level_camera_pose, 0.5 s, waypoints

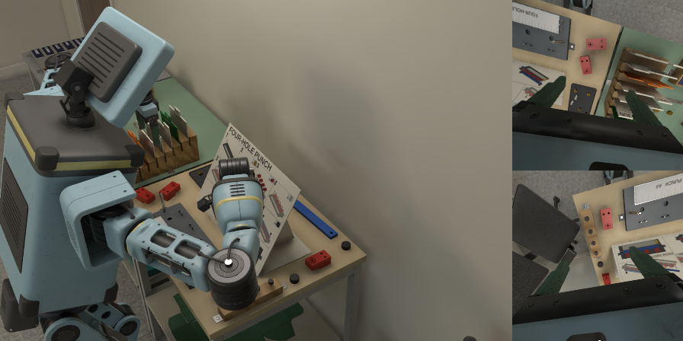R -86 1039 1104, 0 100 0, -52 0 86, 110. L -397 1040 1612, 1 100 -1, -53 2 84, 110. Base. Camera 1280, -2 60 80, 100 4 0
R479760526500600500448500586110 L401760653501600499447502584110 B500500500

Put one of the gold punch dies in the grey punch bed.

R479760526500600500448500585110 L407765654501600498466502594061
